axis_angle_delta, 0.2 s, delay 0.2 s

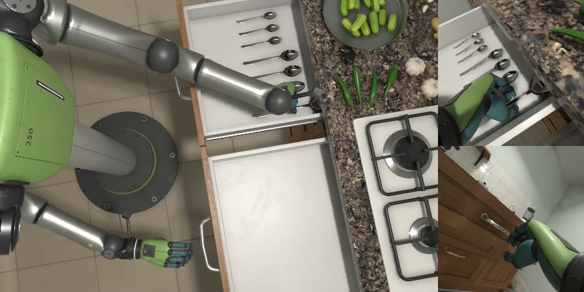R 394 -312 16, 77 -4 -64, 63 -4 77, 19, tips 15 30 124, 21 64 125, 4 64 125, -12 65 122, -28 67 109. L 720 142 43, 38 -31 -87, 6 -93 36, 20, tips 15 -30 124, 24 -64 125, 6 -64 125, -10 -40 66, -21 -39 60. Camera 492 -144 1196, -1 13 -99, 100 4 0

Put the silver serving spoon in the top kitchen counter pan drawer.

right position: 0.0 0.0 0.0; gripper: 2.0; thumb: 0.0 0.0 0.0; index: 0.0 0.0 0.0; middle: 0.0 0.0 0.0; ring: 0.0 0.0 0.0
left position: -0.1 0.0 -1.8; gripper: 2.0; thumb: 0.0 0.0 0.0; index: 0.0 0.0 0.0; middle: 0.0 0.0 0.0; ring: 0.0 0.0 0.0; little: 0.0 0.0 0.0
